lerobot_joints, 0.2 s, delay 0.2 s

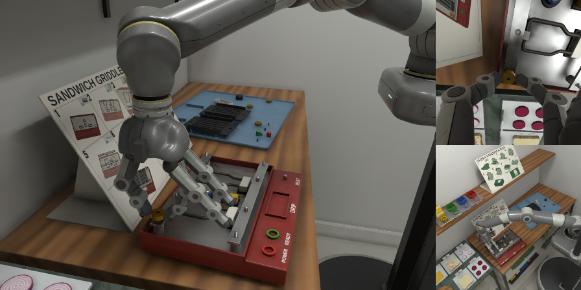R joints -39 69 11 42 -34 83 -160, 611 519 947, 0 1 -100, -100 -6 0, 22, tips 0 -24 176, 30 124 157, 0 22 179, -30 125 157. Torso joints 830. Base. Camera 403 980 1301, 20 -89 -42, -97 -23 3
{"j1.pos": -39.1, "j2.pos": 68.5, "j3.pos": 11.1, "j4.pos": 42.2, "j5.pos": -34.5, "j6.pos": 82.7, "j7.pos": -160.1, "grip.pos": 15, "thumb_x.pos": 0.0, "thumb_y.pos": -23.7, "thumb_z.pos": 176.3, "index_x.pos": 30.3, "index_y.pos": 124.4, "index_z.pos": 157.2, "middle_x.pos": 0.0, "middle_y.pos": 21.9, "middle_z.pos": 178.6, "ring_x.pos": -30.3, "ring_y.pos": 124.6, "ring_z.pos": 157.1, "t1.pos": 830.0, "forward.pos": 0.0, "left.pos": 0.0, "turn_left.pos": 0.0}

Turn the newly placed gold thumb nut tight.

{"j1.pos": -40.8, "j2.pos": 68.0, "j3.pos": 6.5, "j4.pos": 42.8, "j5.pos": -29.7, "j6.pos": 81.9, "j7.pos": -128.6, "grip.pos": 2, "thumb_x.pos": 0.0, "thumb_y.pos": -13.5, "thumb_z.pos": 172.0, "index_x.pos": 30.3, "index_y.pos": 113.0, "index_z.pos": 166.3, "middle_x.pos": 0.0, "middle_y.pos": 5.2, "middle_z.pos": 172.0, "ring_x.pos": -30.3, "ring_y.pos": 113.6, "ring_z.pos": 166.3, "t1.pos": 830.0, "forward.pos": 0.0, "left.pos": 0.0, "turn_left.pos": 0.0}
